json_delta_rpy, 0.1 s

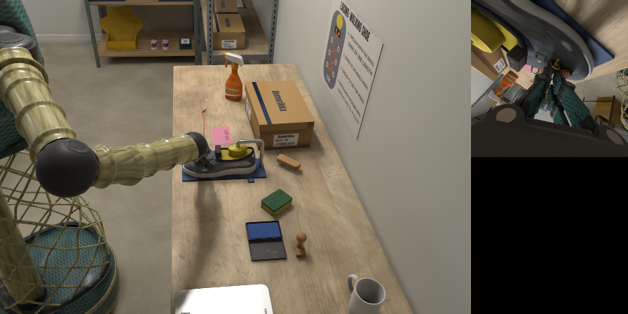R 514 -477 102, 50 53 -68, -86 41 -31, 6. Base. Camera -181 -1414 1032, 53 57 -63, 75 -66 4

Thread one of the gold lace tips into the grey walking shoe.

{"arm": {"position": {"x": 0.1, "y": 0.9, "z": 1.9}, "grip": 0.00}}
